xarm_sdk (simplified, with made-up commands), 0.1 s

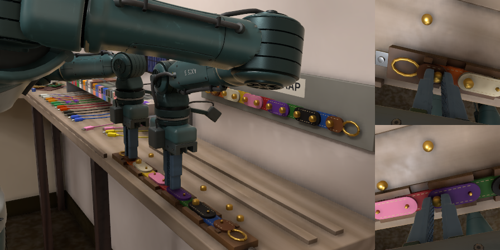R 355 -23 24, -1 1 -100, 1 -100 -1, 12. L 356 192 24, -1 1 -100, 1 -100 -1, 12. Base. Camera -30 -771 359, 47 84 -25, 87 -49 0
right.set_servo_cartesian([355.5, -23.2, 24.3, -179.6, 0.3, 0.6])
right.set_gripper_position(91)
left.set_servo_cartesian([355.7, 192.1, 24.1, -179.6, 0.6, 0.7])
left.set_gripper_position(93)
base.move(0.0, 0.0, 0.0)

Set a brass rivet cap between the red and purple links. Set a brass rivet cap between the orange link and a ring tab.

right.set_servo_cartesian([355.7, -23.2, 24.1, -179.6, 0.4, 0.6])
right.set_gripper_position(207)
left.set_servo_cartesian([355.6, 192.2, 22.9, -179.6, 0.6, 0.7])
left.set_gripper_position(212)
base.move(-0.1, 0.1, 0.0)
